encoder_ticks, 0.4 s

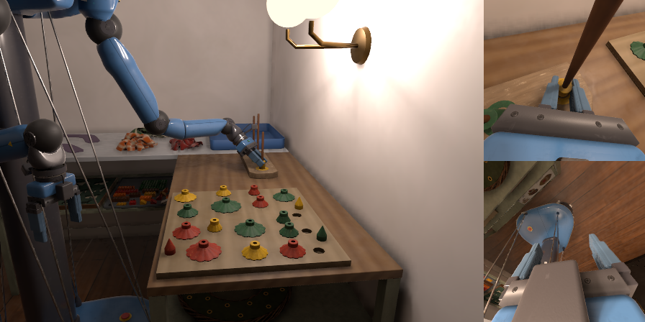R joints 5 -38 143 0 -105 0, 202 -227 891, 0 0 -100, -8 -100 0, 94. L joints 47 19 69 46 -65 110, 570 524 855, 75 -16 -64, -21 -98 0, 25. Torso joints 713. Base. Camera 794 -829 1276, -22 93 -29, 97 23 1
2106,1616,3674,2046,852,2045,94,2581,2270,2828,2573,1304,3299,25,713,0,0,2048

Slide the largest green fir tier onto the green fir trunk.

2105,1616,3674,2046,852,2045,94,2583,2272,2826,2576,1301,3295,43,713,0,0,2048
